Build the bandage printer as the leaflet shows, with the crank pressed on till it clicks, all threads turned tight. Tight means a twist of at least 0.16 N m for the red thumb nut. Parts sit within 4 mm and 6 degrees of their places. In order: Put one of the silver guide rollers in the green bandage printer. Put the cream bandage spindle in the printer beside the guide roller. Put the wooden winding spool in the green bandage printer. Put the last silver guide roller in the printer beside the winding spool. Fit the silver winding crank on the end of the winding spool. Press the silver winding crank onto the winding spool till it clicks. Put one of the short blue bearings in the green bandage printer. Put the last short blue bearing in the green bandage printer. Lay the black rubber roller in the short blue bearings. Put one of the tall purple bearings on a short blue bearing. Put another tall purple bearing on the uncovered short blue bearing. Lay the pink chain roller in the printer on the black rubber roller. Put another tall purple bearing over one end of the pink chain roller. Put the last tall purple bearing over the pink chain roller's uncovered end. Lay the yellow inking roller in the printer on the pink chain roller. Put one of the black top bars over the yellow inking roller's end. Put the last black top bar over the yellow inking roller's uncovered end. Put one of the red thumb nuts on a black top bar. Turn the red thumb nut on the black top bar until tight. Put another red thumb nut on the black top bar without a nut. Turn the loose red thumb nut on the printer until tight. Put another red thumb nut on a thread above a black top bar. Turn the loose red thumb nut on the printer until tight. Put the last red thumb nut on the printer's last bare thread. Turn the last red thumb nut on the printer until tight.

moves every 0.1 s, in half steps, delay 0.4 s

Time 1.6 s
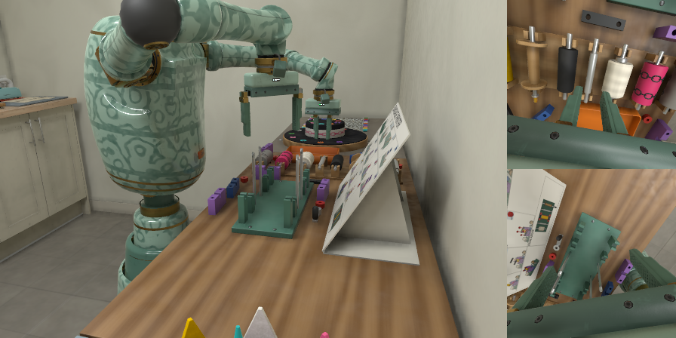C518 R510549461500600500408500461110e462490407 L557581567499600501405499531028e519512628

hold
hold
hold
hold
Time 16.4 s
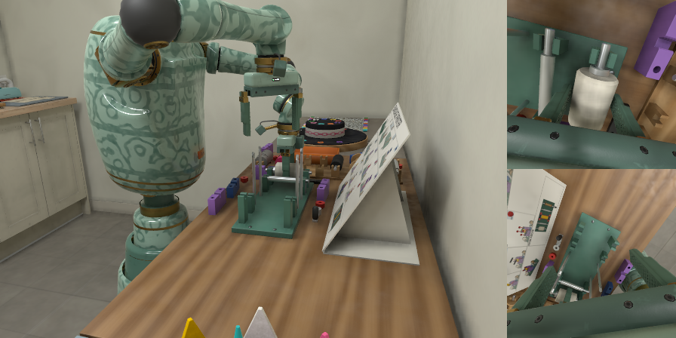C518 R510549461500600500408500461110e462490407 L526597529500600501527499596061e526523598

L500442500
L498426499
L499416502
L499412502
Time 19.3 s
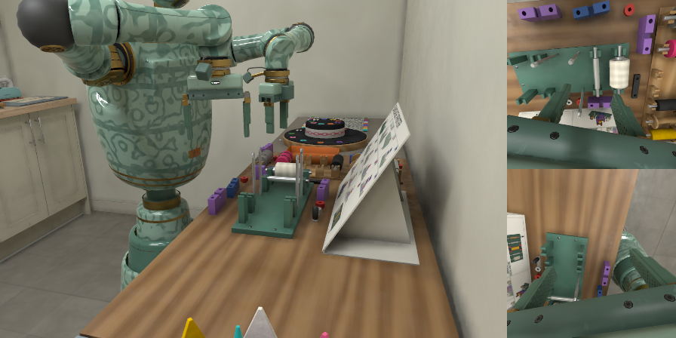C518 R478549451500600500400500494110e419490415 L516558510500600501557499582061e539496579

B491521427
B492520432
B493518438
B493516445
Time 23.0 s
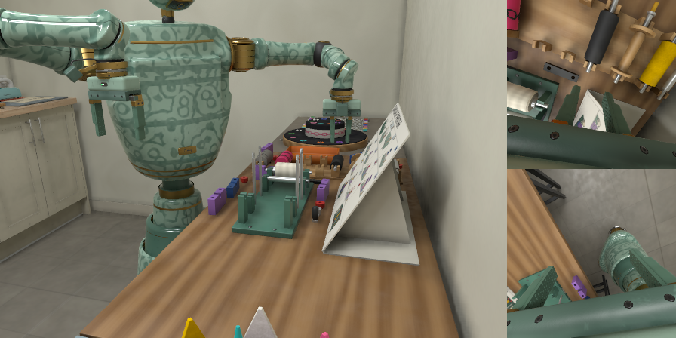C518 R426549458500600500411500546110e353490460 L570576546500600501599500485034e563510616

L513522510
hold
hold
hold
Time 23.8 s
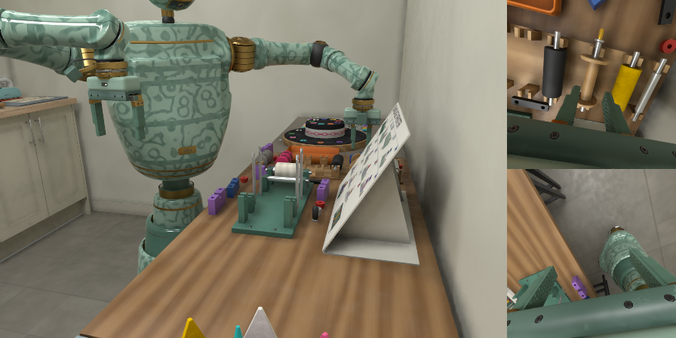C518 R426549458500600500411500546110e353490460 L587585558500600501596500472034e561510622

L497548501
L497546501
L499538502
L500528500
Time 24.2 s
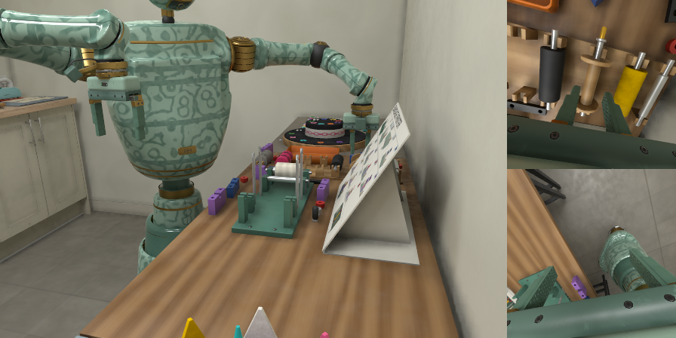C518 R426549458500600500411500546110e353490460 L587591558500600501596500472034e561511621

L500514500
hold
hold
L499498502500500500480
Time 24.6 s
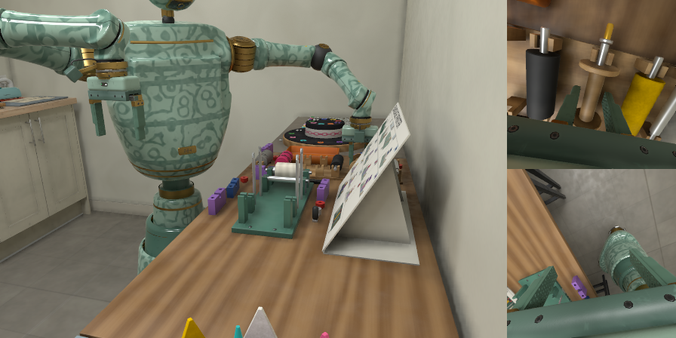C518 R426549458500600500411500546110e353490460 L586600558500600501596500472034e562513618

hold
hold
L500500500
L500496500
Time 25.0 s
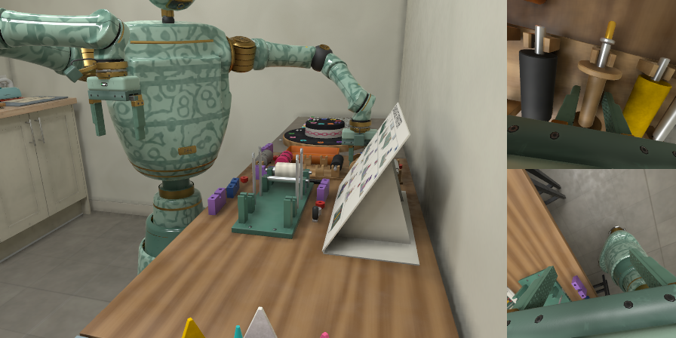C518 R426549458500600500411500546110e353490460 L586602558501600501596500472034e562514617

L500478500500500500492
L500454500
L500436500
L495426497500498500500
L484422481500490500500
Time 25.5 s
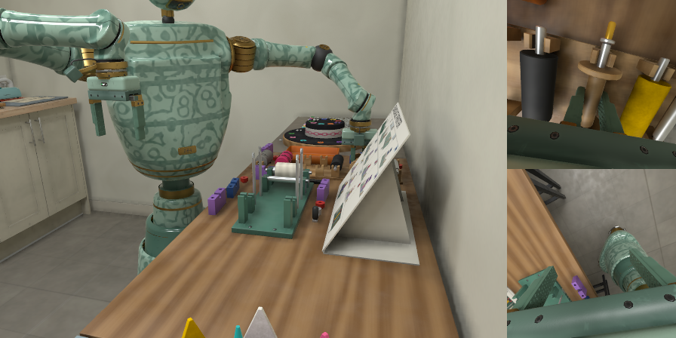C518 R426549458500600500411500546110e353490460 L586602558500600501596500472021e562514617

L467426461500482500500
L451442442500472500500
L440456426499466502500
L433466417501462503500e522500436
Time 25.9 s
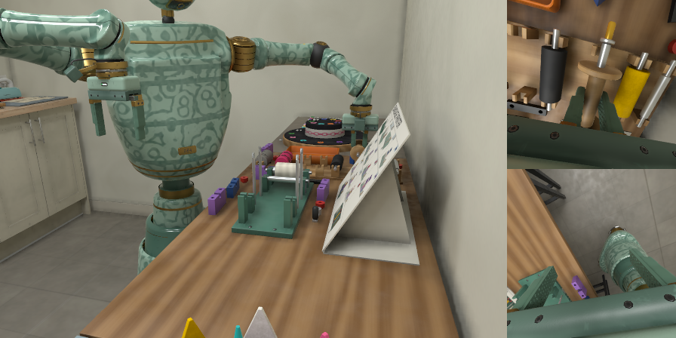C518 R426549458500600500411500546110e353490460 L586588557501600500597499474021e561511621

L430470415500462500500
L430470415500462500500
L429472417499460502500
L431472418499460502500
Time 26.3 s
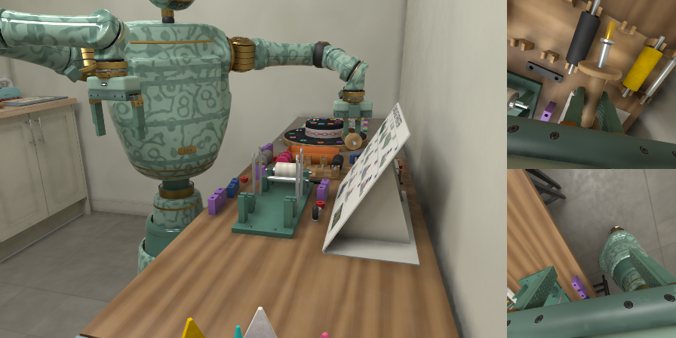C518 R426549458500600500411500546110e353490460 L575576544500600500600500495021e563511616

L431472418500460500500
L431472418500460500500
L431472418499460502500
L431472418499462502500
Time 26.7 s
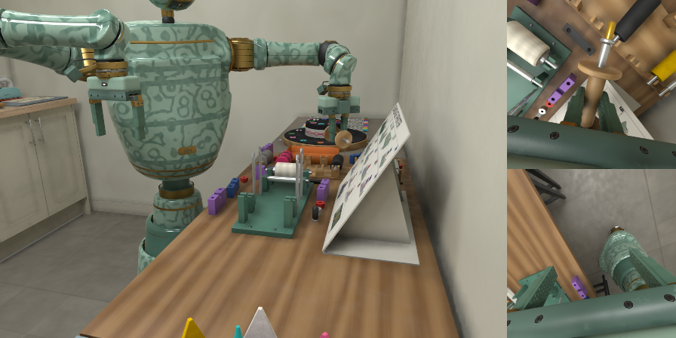C518 R426549458500600500411500546110e353490460 L562571528501600501598499520021e567510599

L432472419500462500500
L432470416498460499500
L431472418498460499500
L431476418499462502500
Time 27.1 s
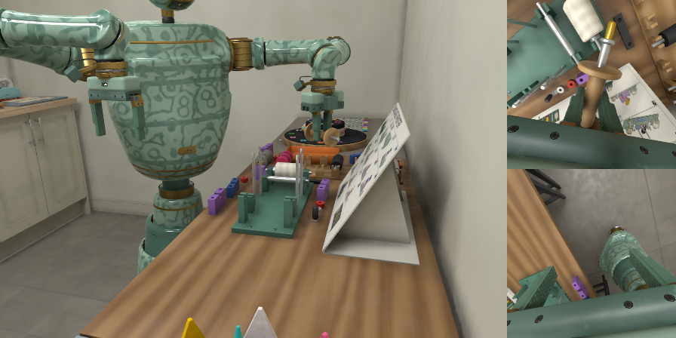C518 R426549458500600500411500546110e354490460 L546565507500600501586499551021e567507579

L429482417499462502500
L430494415498460499500
L432506416498460499500
L433528422497462501500
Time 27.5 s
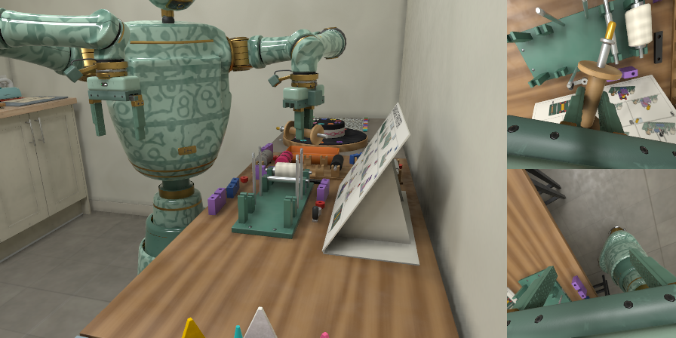C518 R426549458500600500411500546110e354490460 L531559489501600501568498574021e560501558

L441550429497466501500
L455576447498474499500
L471590463498484499500
L485584482497492501500
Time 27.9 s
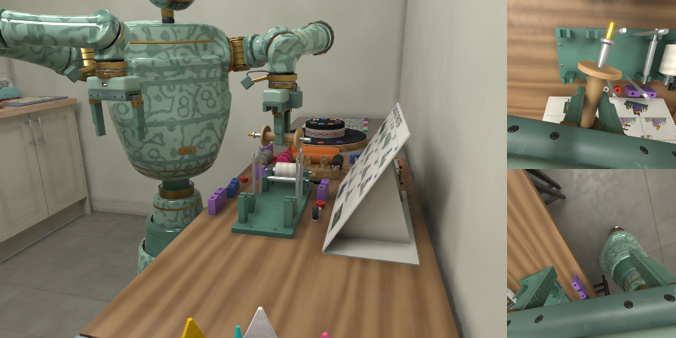C518 R426549458500600500411500546110e354490460 L516559471501600502543498590021e547497538

L498564496
L502536501
L501512503500500500500
L501500503
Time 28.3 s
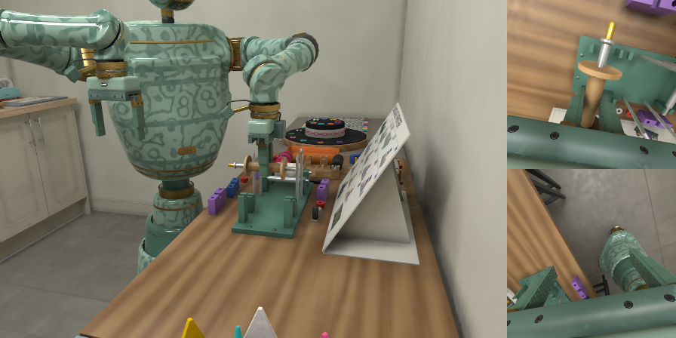C518 R426549458500600500411500546110e353490460 L507575460501600501528498596021e534506526

hold
hold
hold
L502498501
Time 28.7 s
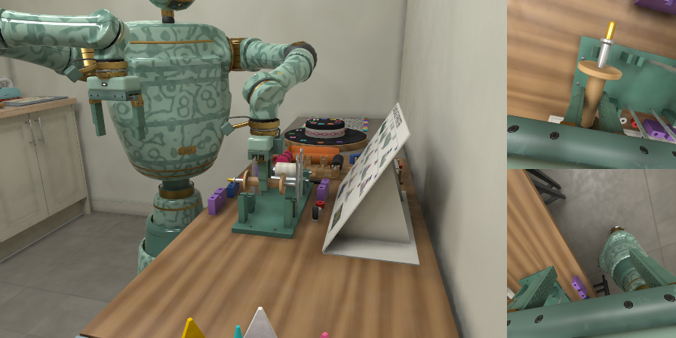C518 R426549458500600500411500546110e353490460 L507582460501600501527499596021e533511525

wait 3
L498510503499500502500
L497520505
L498526503499500502500
L497526501
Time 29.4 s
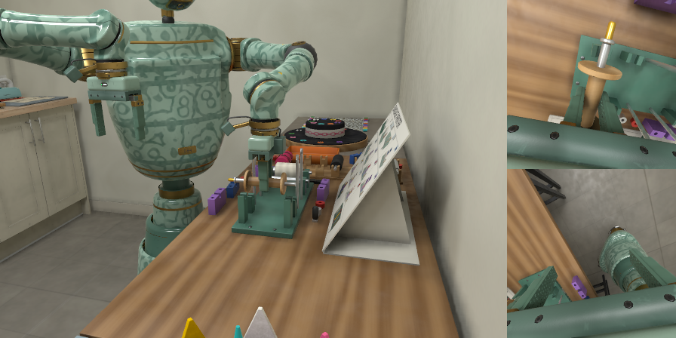C518 R426549458500600500411500546110e353490460 L508582460501600501527499596021e533511525

L499524502
L499522502
L500520500
L500518500
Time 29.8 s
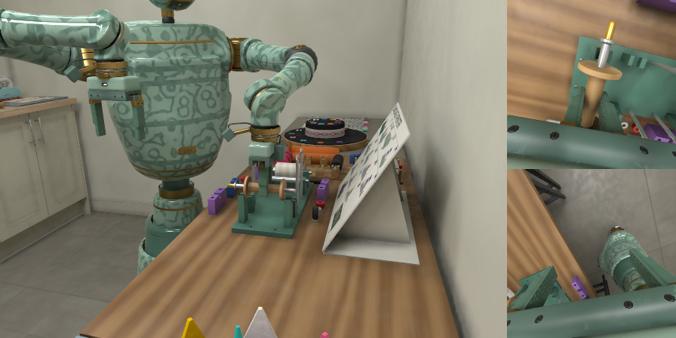C518 R426549458500600500411500546110e353490460 L507586461500600500527500596021e534514526

L499510502
L499502502
hold
hold
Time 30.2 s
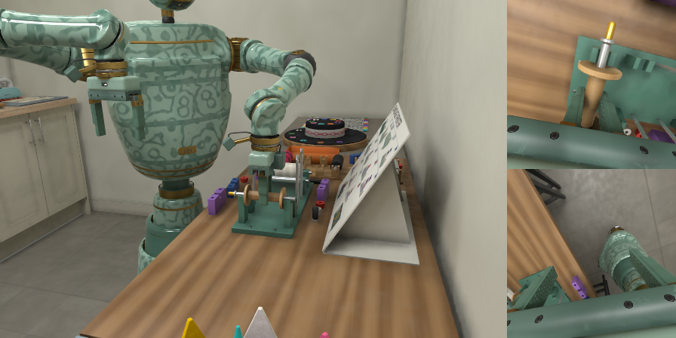C518 R426549458500600500411500546110e353490460 L507591461500600500527500596021e533517526

L500500500500500500510
hold
L499498502
L499498502
L499486502
L500464500
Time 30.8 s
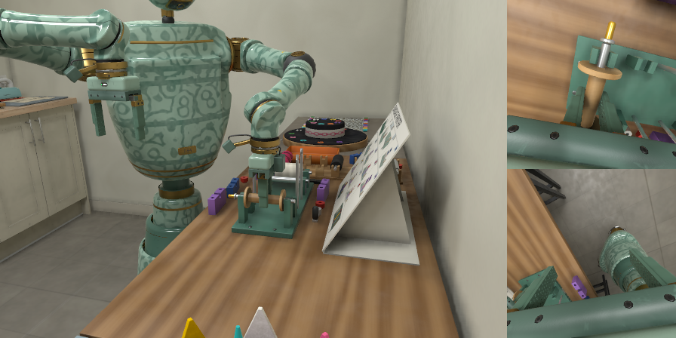C518 R426549458500600500411500546110e353490460 L507592461500600500527500596029e533518526

L501438503
L505420508500498500500
L512408519500492500500
L525404536500484500500e538430530
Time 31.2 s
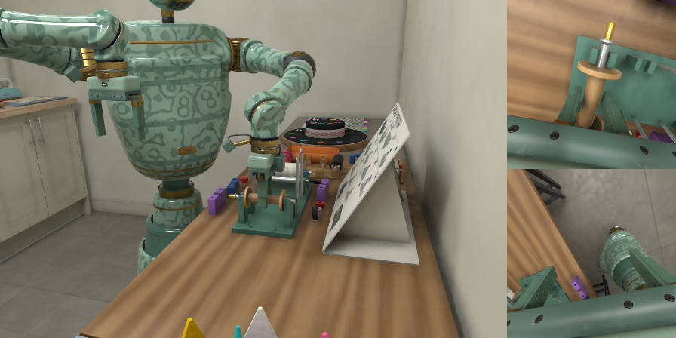C518 R426549458500600500411500546110e353490460 L507591461500600500527500596031e533517526

L539414555502476501500e550428549
L553434575503468499500e560442567
L560454586503462499500e562454578
L564472591503458499500
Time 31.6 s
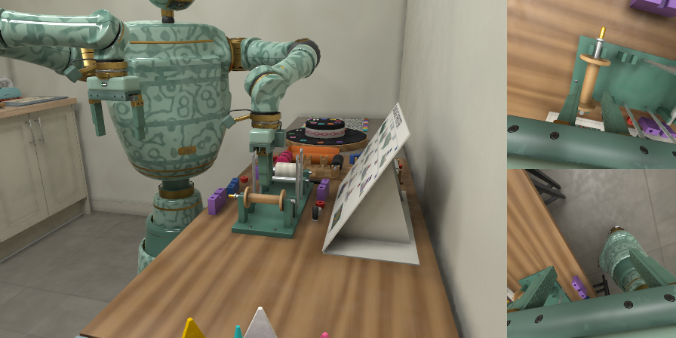C518 R426549458500600500411500546110e353490460 L508576462500600500525500597031e537508528

L568484593502458501500
L572490593500458500500
L575494593501458498500
L578494587503458499500
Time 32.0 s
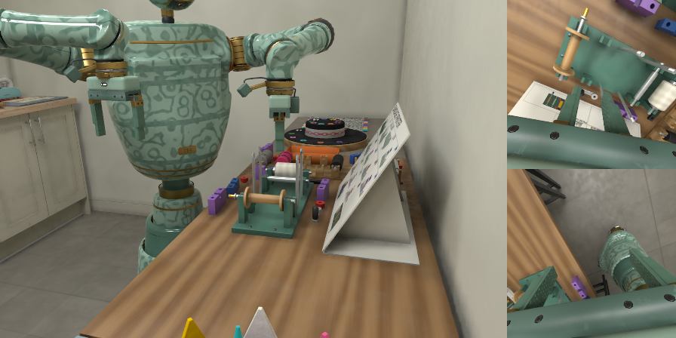C518 R426549458500600500411500546110e353490460 L518561477500600500503500600031e549495541

L581494582503460499500
L586496578503462499500
L591496577503462499500
L594496572500464500500
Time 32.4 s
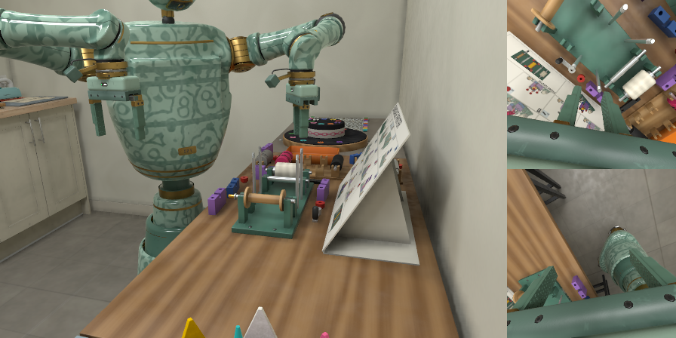C518 R426549458500600500411500546110e353490460 L533558496500600499472501596031e560491562

L598496567500464500500
L600496563501466498500
L600496559501468498500
L601498557501468498500
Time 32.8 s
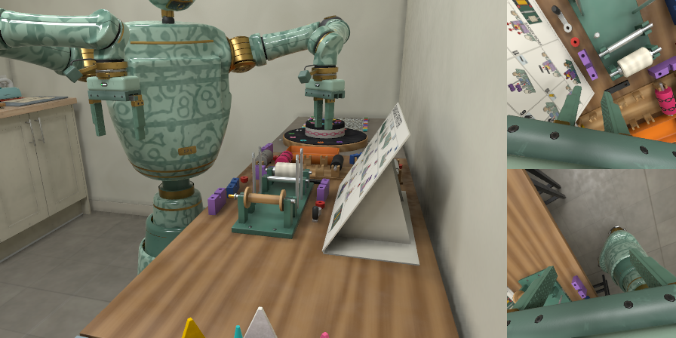C518 R426549458500600500411500546110e353490460 L551557513500600500446500584031e565492583

L604502556501468498500
L605506555501468498500
L603516554501468498500
L600528554501470498500
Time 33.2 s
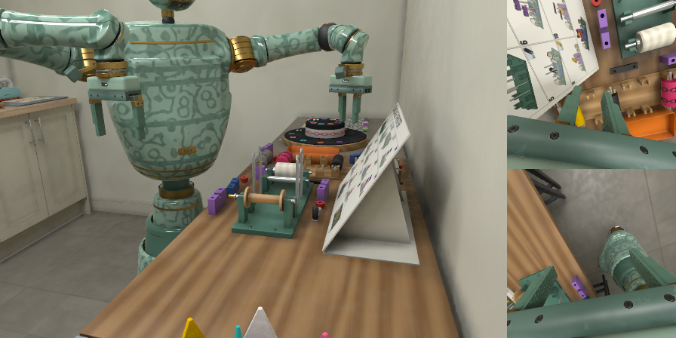C518 R426549458500600500411500546110e353490460 L572556526500600499427501569031e566496599

L595542551501472498500
L587558546501474498500
L573578538501478498500
L555594529501484498500e505518473
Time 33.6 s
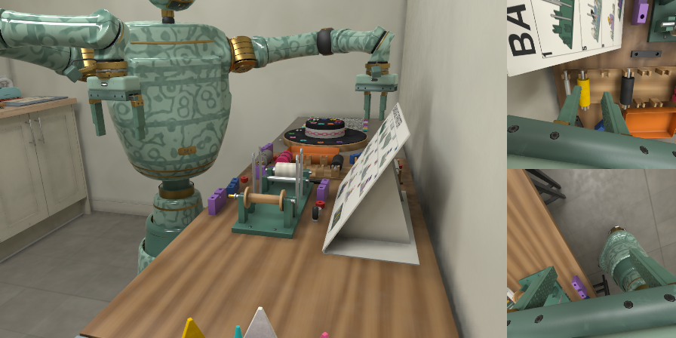C518 R426549458500600500411500546110e353490460 L593558538500600499413500550031e566500605

L535594519499490497500e505516473
L517580510499494497500e504522479
L505554503e501518487
L502524501
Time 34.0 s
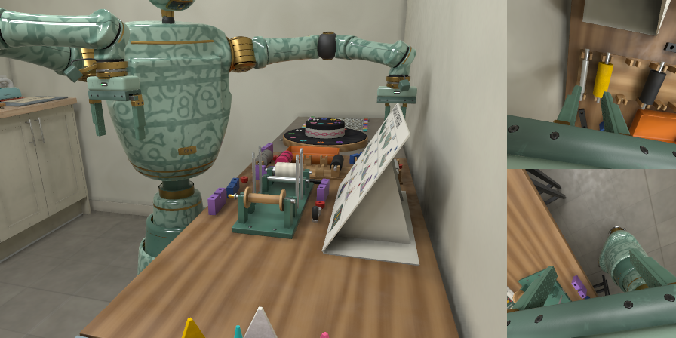C518 R426549458500600500411500546110e353490460 L610567547500600500406500534031e566504603

hold
hold
hold
hold
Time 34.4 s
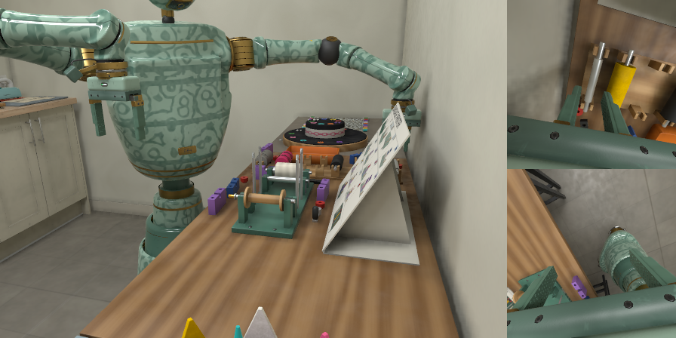C518 R426549458500600500411500546110e353490460 L616585550500600500404500527031e567508598

hold
L498500499
hold
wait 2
L496516502500500500497
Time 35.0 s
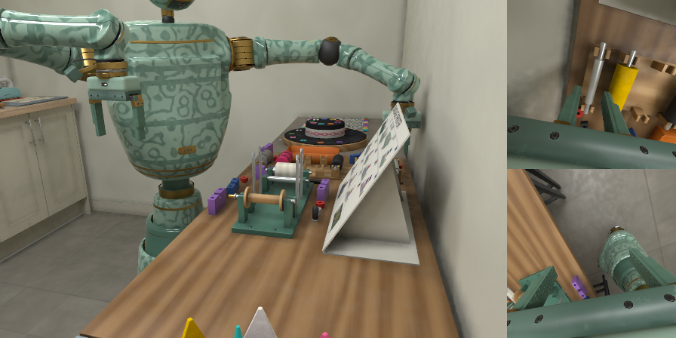C518 R426549458500600500411500546110e353490460 L616587550501600500404501527031e567508598

L493534503502500501500
L496548502
L497550501
L499542502
L499530502
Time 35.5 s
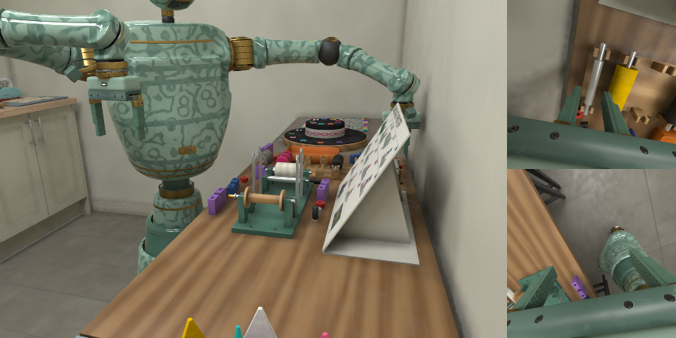C518 R426549458500600500411500546110e353490460 L616588550501600500404501527028e567508597

L499516502
L499506502
hold
hold
